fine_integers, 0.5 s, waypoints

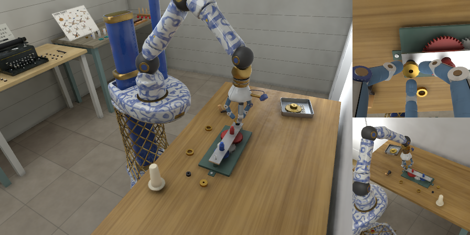R 502 132 922, 0 -1 -100, -20 -98 1, 27, tips 0 -22 145, 18 11 145, -18 11 145. Base. Camera 1027 -524 1504, -68 46 -57, 60 79 -8
50172,13184,92175,31197,-3107,60,2682,0,-2231,14514,1784,1087,14487,-1812,1066,14506,0,0,0

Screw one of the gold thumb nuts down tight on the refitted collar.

50116,13150,92518,27792,14479,-57,3441,0,-2533,14688,2179,1244,14607,-2217,1214,14629,-17,7,1
